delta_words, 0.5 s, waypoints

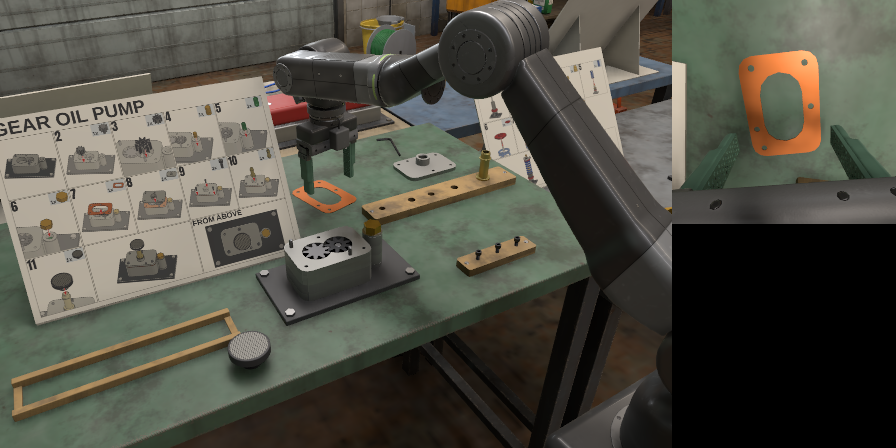R -27 513 966, 0 100 0, 76 0 65, 89. Camera 1401, -1 54 84, 100 3 0

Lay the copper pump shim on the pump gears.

R left 1 down 36 away 1 ccw 1
